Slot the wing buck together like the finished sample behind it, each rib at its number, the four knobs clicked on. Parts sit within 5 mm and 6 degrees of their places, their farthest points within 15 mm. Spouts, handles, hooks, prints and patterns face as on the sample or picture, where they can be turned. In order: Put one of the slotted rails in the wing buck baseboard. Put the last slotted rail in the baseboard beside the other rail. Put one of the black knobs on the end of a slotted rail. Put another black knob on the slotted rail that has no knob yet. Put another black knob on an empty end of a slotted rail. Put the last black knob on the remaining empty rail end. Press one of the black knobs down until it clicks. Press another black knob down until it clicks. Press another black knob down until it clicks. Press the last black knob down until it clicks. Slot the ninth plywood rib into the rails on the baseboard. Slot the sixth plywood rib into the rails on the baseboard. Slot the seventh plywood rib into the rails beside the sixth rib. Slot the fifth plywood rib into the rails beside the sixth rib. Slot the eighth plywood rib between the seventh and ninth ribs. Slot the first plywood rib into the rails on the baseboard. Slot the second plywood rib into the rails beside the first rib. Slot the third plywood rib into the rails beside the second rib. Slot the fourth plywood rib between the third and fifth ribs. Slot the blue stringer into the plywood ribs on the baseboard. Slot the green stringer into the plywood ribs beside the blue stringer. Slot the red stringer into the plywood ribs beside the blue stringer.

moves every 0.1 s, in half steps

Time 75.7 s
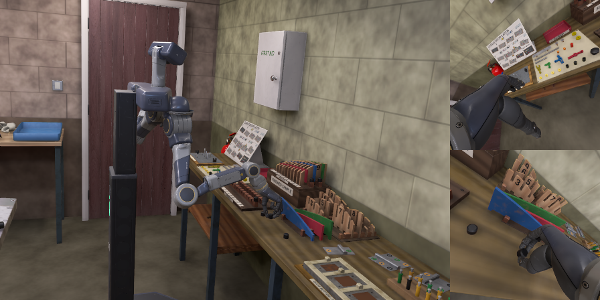C513 R563666678500600500599500517014t515532624i524561625m506561625r490543556l478542551e471639639 L420607877499600500418499443096t515512623i521394624m504394625r487393622l472396602e382615819

hold
hold
R498478499 B500500500
R497458510500498500500
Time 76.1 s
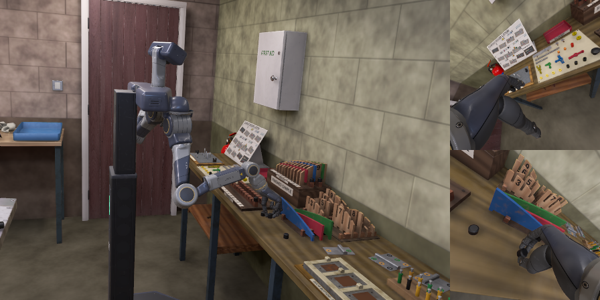C513 R563664677500600500599500517014t515532624i524561625m506561625r490543556l478542551e471638639 L420607877499600500418499443096t515512623i521394624m504394625r487393622l472396602e381615820

R497462548498494499500
R497480585498490499500
R495492604498486499500e551490515
R495498604498486499500e553488519
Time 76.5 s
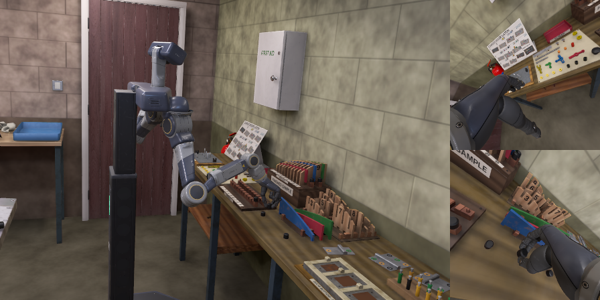C513 R562659694501600499597500524014t514532624i524561625m506561625r490543556l478542551e481636641 L420607878499600500418499443096t515512623i521394624m504394625r487393622l472396602e381615820

R493498602500486497500e555488526
R493498602500486497500e556488532
R495498604500486497500e559484539
R495498604500486497500e557480545
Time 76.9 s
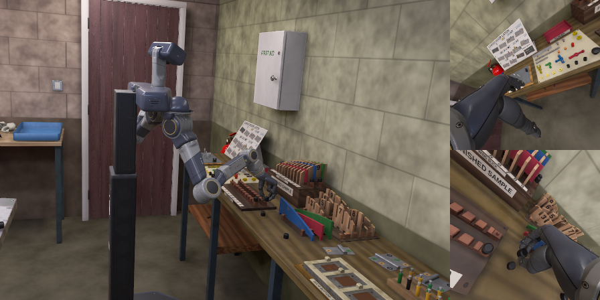C513 R561659717502600497594499534014t514532624i524561625m506561625r490543556l478542551e493633648 L420607877499600500418499443096t515512623i521394624m504394625r487393622l472396602e381615820

R496498592501488498500
R497502575501490498500
R497510545
R497516520500496500500
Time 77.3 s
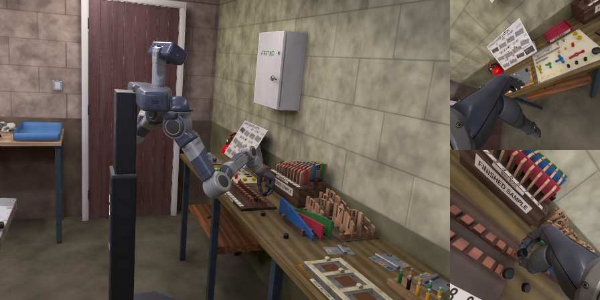C513 R561660734503600497591498541014t514532624i524561625m506561625r490543556l478542551e501630656 L420607878499600500418499443096t515512623i521394624m504394625r487393622l472396602e381615820

R496512505
hold
hold
R500500497501500498500
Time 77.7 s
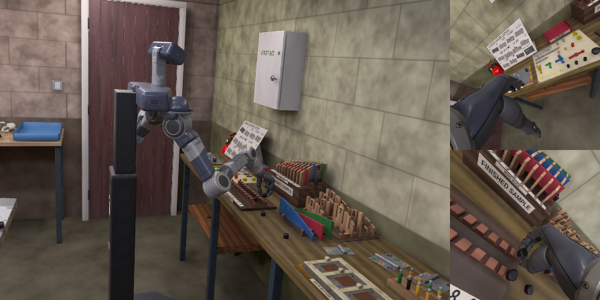C513 R560662735503600497591499542014t514532624i524561625m506561625r490543556l478542551e501630657 L420607877499600500418499443096t515512623i521394624m504394625r487393622l472396602e381615820

hold
hold
hold
R500502493t502516495i499491497m500491496
R503508490
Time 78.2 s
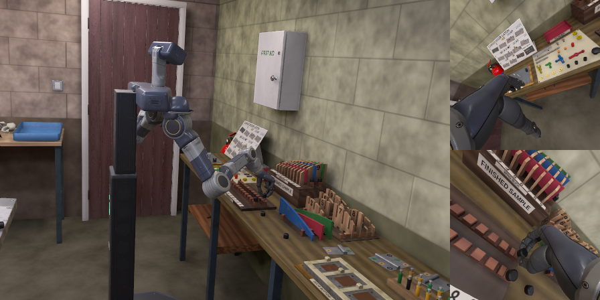C513 R561662735503600497591498542014t515532624i524561625m506561625r490543556l478542551e501631656 L420607878499600500418499443096t515512623i521394624m504394625r487393622l472396602e381615820

R503512492
R501512496
R497510498
R497510498501500498500
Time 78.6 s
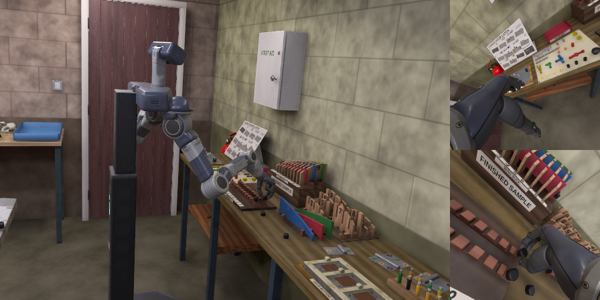C513 R561665734504600497591498542014t515532624i524561625m506561625r490543556l478542551e499632656 L420607878499600500418499443096t515512623i521394624m504394625r487393622l472396602e381615820

R498506499
hold
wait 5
R498500499
hold
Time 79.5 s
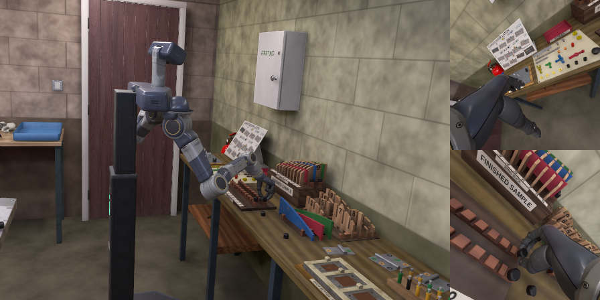C513 R561666734504600498591497542014t515532624i524560625m506561625r490543556l478542551e499632656 L420607878499600500418499443096t515512623i521394624m504394625r487393622l472396602e381615820

hold
Rt502512496i499494498m500493497
Rt501504499i499498499m500498499
Rt500499500i500501500m500501500
Rt500498500i500502500m500502500
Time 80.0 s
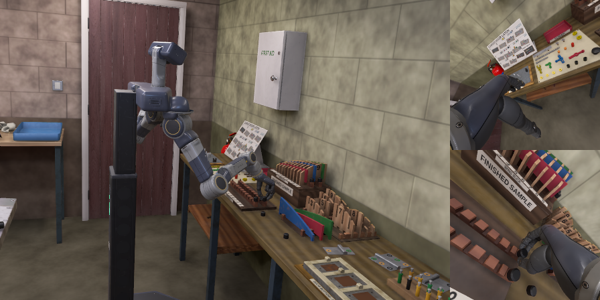C513 R561666734504600498591497542016t515531624i524561625m506562625r490543556l478542551e499632656 L420607878499600500418499443096t515512623i521394624m504394625r487393622l472396602e381615820

Rt500497500i500503500m500503500
Rt500496500i500504500m500504500
Rt500494500i500508500m500507500r500500503l500498504
Rr500499504l500499503
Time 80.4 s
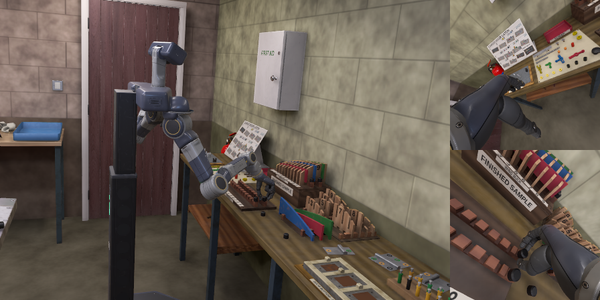C513 R561666734504600498591497542025t514526624i524566625m506567625r490543557l478542551e499632656 L420607878499600500418499443096t515512623i521394624m504394625r487393622l472396602e381615820

Rr500498507l501498506
Rl500500503
Rr500501503l500500503
Rr500500502l500500502
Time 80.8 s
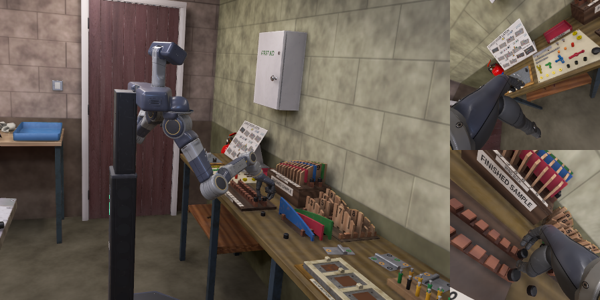C513 R561666734504600498591497542032t514523624i524570625m506570625r490541563l478540557e499632656 L420607878499600500418499443096t515512623i521394624m504394625r487393622l472396602e381615820

Rr500500502
Rr500499502
Rl501500501
R500496497
R500478497r500500501
R500458493l500499501e519484494
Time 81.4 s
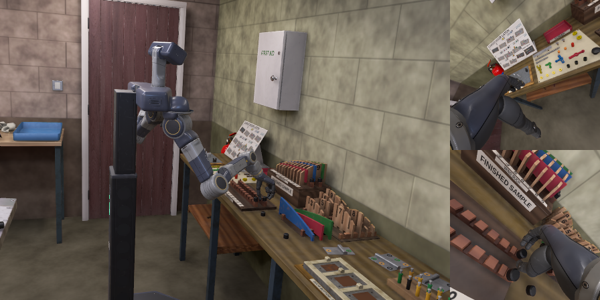C513 R561664734504600498591497542032t514523624i524570625m506570625r490540566l479540559e499632656 L420607878499600500418499443096t515512623i521394624m504394625r487393622l472396602e381615820

R504450465502504501500
R510456433502508501500
R515474409502510501500
R518490399500512503500e468506456
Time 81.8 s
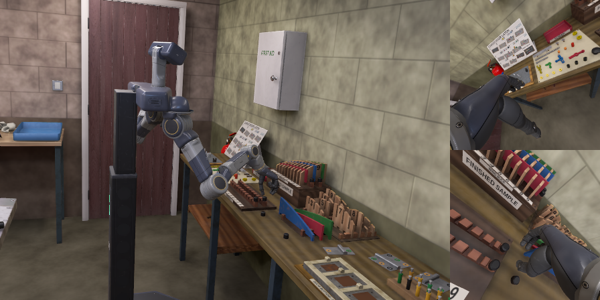C513 R563655722504600499593497537032t514523624i524570625m506570625r490540566l478539560e497631650 L420607878499600500418499443096t515512623i521394624m504394625r487393622l472396602e381615820

R518498396500512503500e465504456
R519500397500512500500e464506461
R519500397500512500500e464506465
R518500396500512503500e466502469
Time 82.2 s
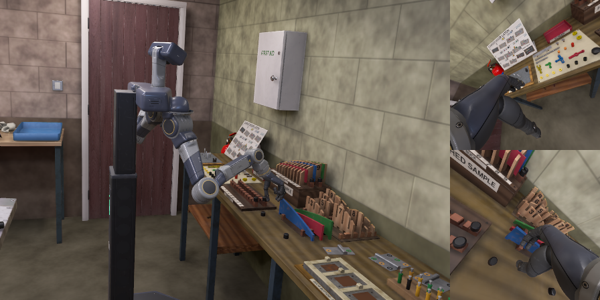C513 R568655699503600499596498528032t514523624i524570625m506570625r490540566l478539560e489632641 L420607878499600500418499443096t515512623i521394624m504394625r487393622l472396602e381615820

R519500394500512503500e469498472
R521500396502512501500e473498472
R521498396502512501500e478496473
R518500396500512500500e481494476
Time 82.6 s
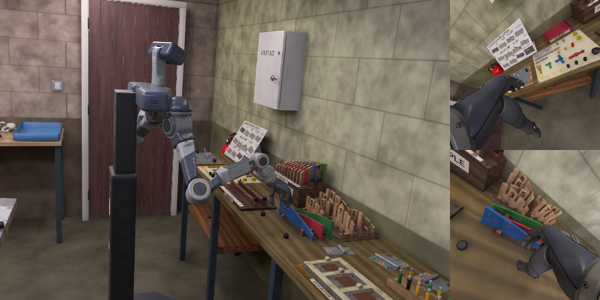C513 R572655677501600500598499519032t514523624i524570625m506570625r490540566l478539560e483632635 L420607877499600500418499443096t515512623i521394624m504394625r487393622l472396602e381615820

R518502399500512500500e484492478
R516506405502512501500e487492480
R513520420502510501500e487496488
R511538438500508500500e485502496
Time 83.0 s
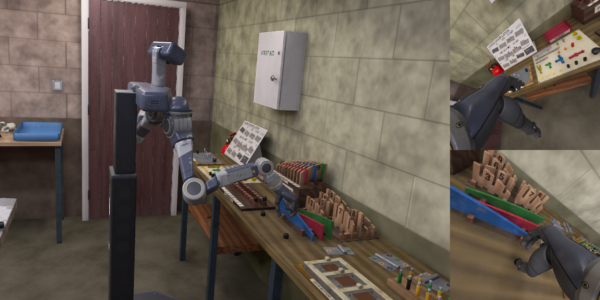C513 R576657656500600501599500511032t514523624i524570625m506570625r490540566l478539560e479630630 L420607877499600500418499443096t515512623i521394624m504394625r487393622l472396602e381615820

R507546460
R502548477500502500500
R498540489500502500500
R499530494
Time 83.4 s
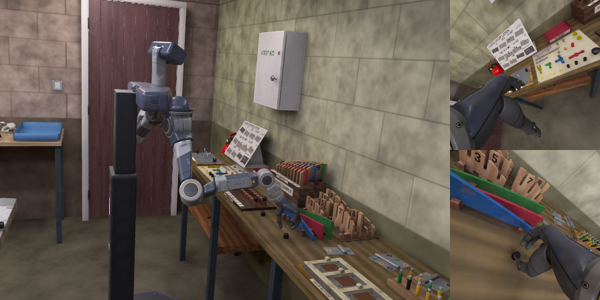C513 R577667650500600501600500508032t514523624i524570625m506570625r490540566l478539560e477632632 L420607877499600500418499443096t515512623i521394624m504394625r487393622l472396602e381615820

R500516497
hold
hold
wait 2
R498512499
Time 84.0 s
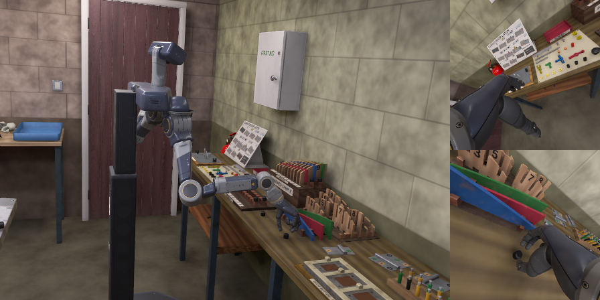C513 R577669650500600500600500508032t514523624i524570625m506570625r490540566l478539560e476633633 L420607877499600500418499443096t515512623i521394624m504394625r487393622l472396602e381615820

R498526499
R500530500
R500526500
R500516497
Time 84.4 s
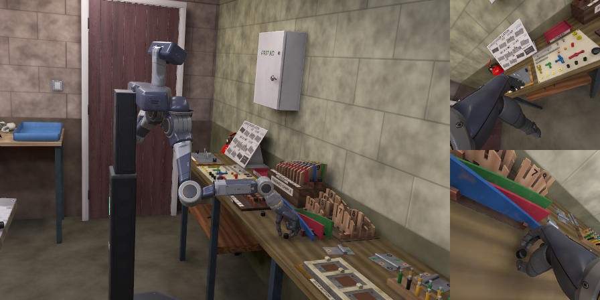C513 R578675650500600500600500508032t514523624i524570625m506570625r490540566l478539560e476634634 L420607877499600500418499443096t515512623i521394624m504394625r487393622l472396602e381615820

hold
R498498499
Rt501504500i500496500m500496500
Rt501505500m500495500
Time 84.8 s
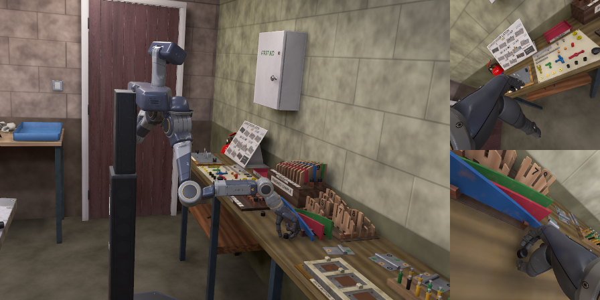C513 R578676650500600500600500508029t515525624i524569625m506568625r490540566l478539560e476634634 L420607877499600500418499443096t515512623i521394624m504394625r487393622l472396602e381615820

Ri500496500m500495500
Rt500504500i499495500m500495500
Rt500504500m500495500
Rt500504500i500495500m500495500
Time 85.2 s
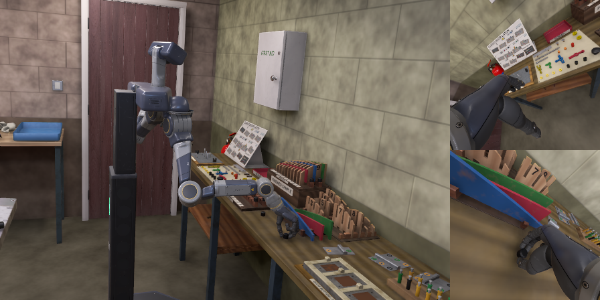C513 R578676650500600500600500508018t515530624i523563625m506562626r490540566l478539560e476634634 L420607877499600500418499443096t515512623i521394624m504394625r487393622l472396602e381615820

Rt500504500i500495500m500495500
Rt500499500i500495500m500500499
Rt500504499i500499500m500498499
Rt501512497i499497499m500495498r500500498l501500498
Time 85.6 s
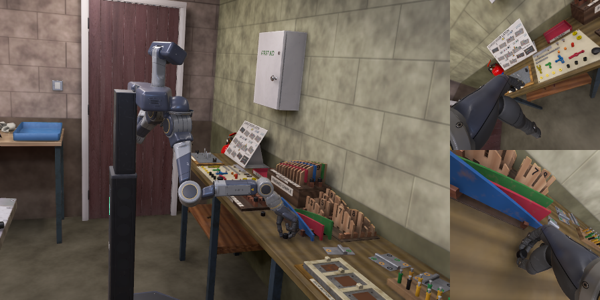C513 R578676650500600500600500508017t515529625i524561626m506561625r490540566l478539560e476634634 L420607877499600500418499443096t515512623i521394624m504394625r487393622l472396602e381615820

Rt501518495i499495498m500492498r500500497
Rt501516495i499494497m499492497l501500497
Rt501516495i499492497m499491496r500500497
Rr500500497l501500497
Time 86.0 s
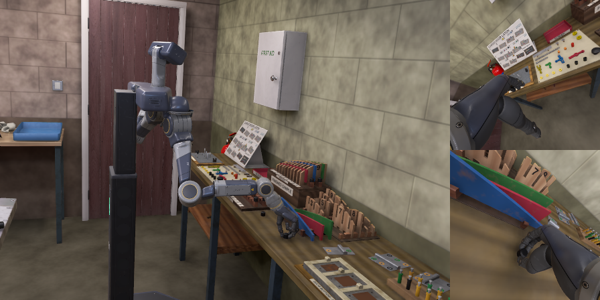C513 R578676650500600500600500508014t515532624i524561625m506560625r490540563l479539556e476634634 L420607877499600500418499443096t515512623i521394624m504394625r487393622l472396602e381615820

Rr500500497
Rt501516495i498492498r500500497l500500498
Rr500500497l500500498
R498496499t501517494i498491497m500491496l500500498
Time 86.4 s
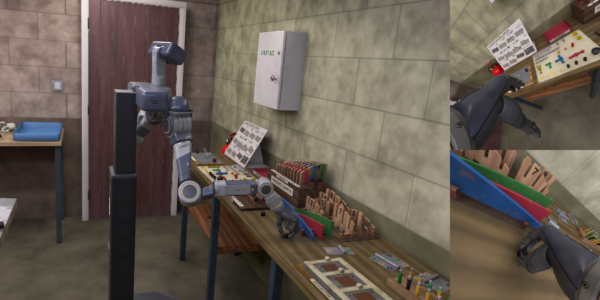C513 R578676650500600500600500508014t515532624i524561625m506560625r490540559l479539553e475634634 L420607877499600500418499443096t515512623i521394624m504394625r487393622l472396602e381615820

R498476499r500501497l500501498
R498452503e509490484
R491430518500498500500e512486481
R484420538500496500500e514486488
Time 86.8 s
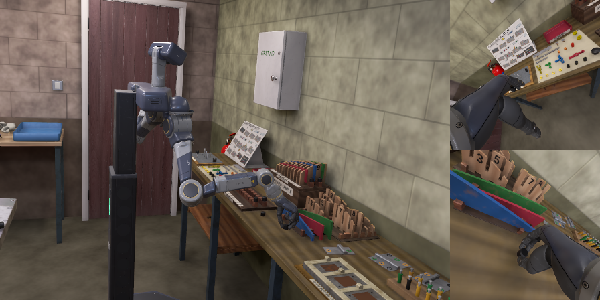C513 R577664653500600500600500509013t515532624i524560625m506560625r490541557l479540552e477633632 L420607877499600500418499443096t515512623i521394624m504394625r487393622l472396602e381615820

R475438566500494500500r499501499l500501499e510496503
R467466590500490500500e506508515
R463486600500488500500e503514522
R463494600500488500500r500502499l500501500e504514525
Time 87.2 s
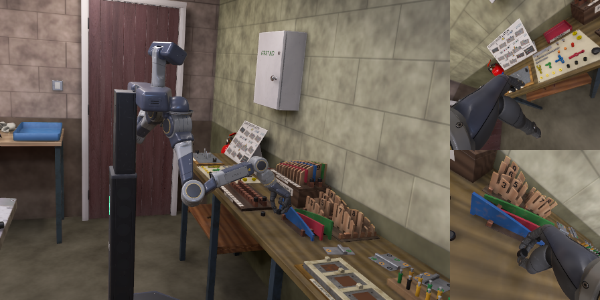C513 R570657673501600500599499516013t515532624i524560625m506560625r490542556l478541551e478634634 L420607878499600500418499443096t515512623i521394624m504394625r487393622l472396602e381615820

R463496600500488500500e506512525
R463496600503488500500e511510526
R462498601503490500500e515508526
R462498601500490500500e522506527
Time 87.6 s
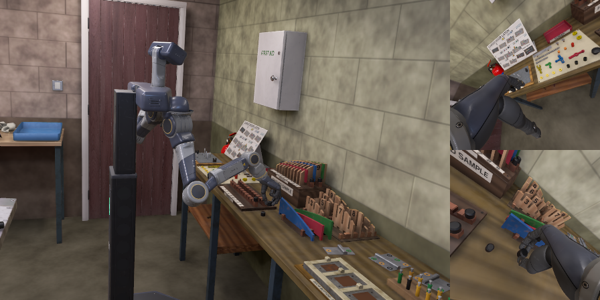C513 R562657695501600501597499525013t515532624i524560625m506560625r490543556l478542551e480636640 L420607877499600500418499443096t515512623i521394624m504394625r487393622l472396602e381615820

R463498600500488500500e527502528
R463496600503488500500e530500530
R463496600503488500500e535498534
R463498600501488498500e540494537
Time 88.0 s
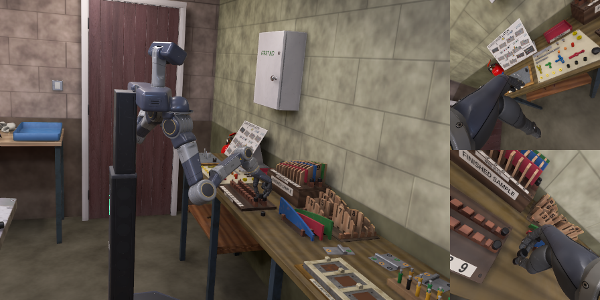C513 R554656718501600501594498533013t515532624i524560625m506560625r490543556l478542551e487636647 L420607878499600500418499443096t515512623i521394624m504394625r487393622l472396602e381615820

R463498600500488500500e543490542
R463496600500488500500e545488546
R465496601501490498500e546486552
R464496598503490500500e543484557
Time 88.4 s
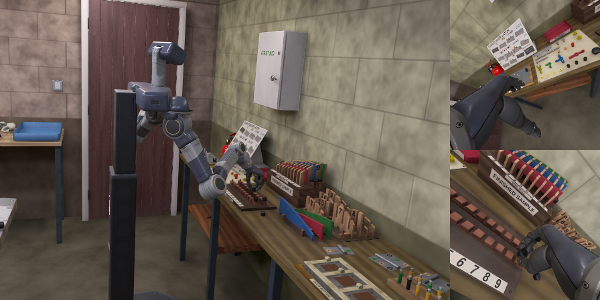C513 R546656741501600501591498541013t515532624i524560625m506560625r490543556l478542551e497633657 L420607878499600500418499443096t515512623i521394624m504394625r487393622l472396602e381615820

R464496598503488500500e541482563
R463496600501488498500e537480568
R463496600501488498500e533476572
R463496600503488500500e528474576
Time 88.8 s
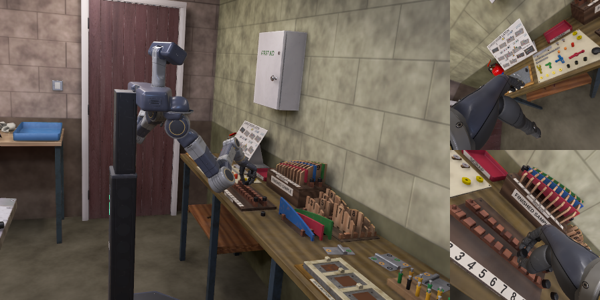C513 R538655764502600501587498549013t515532624i524560625m506560625r490543556l478542551e506629672 L420607878499600500418499443096t515512623i521394624m504394625r487393622l472396602e381615820

R463496600503488500500e521472578
R461496599503490500500e516470582
R461496599503490500500
R463496600501488498500
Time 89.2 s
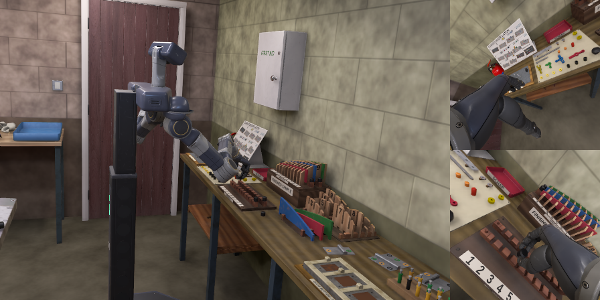C513 R530655786501600502583498556013t515532624i524560625m506560625r490543556l478542551e509622690 L420607878499600500418499443096t515512623i521394624m504394625r487393622l472396602e381615820

R463494600501488498500
R465496596503488500500
R470512580503490500500
R477526560503494500500e482480551
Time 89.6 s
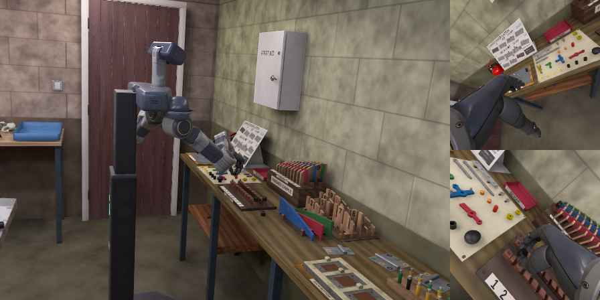C513 R523657806501600503578497563013t515532624i524560625m506560625r490543556l478542551e506616708 L420607878499600500418499443096t515512623i521394624m504394625r487393622l472396602e381615820

R488530533501496498500
R496526509
R500516497
hold
